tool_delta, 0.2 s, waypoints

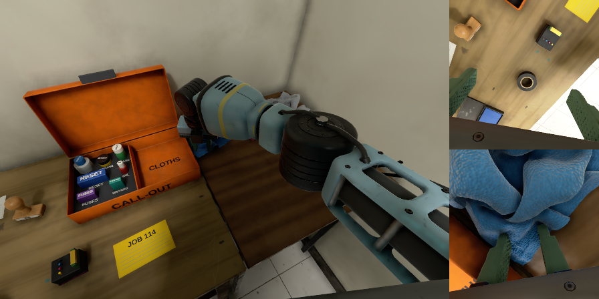R -73 491 441, 1 100 10, 100 -1 -8, 33. L -400 254 109, 0 100 0, 73 0 -69, 110. Base. Head -6 49. Camera 1306, 0 75 66, 100 0 0

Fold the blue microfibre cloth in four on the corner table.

R500500500500500500493 L500500500 B500500500
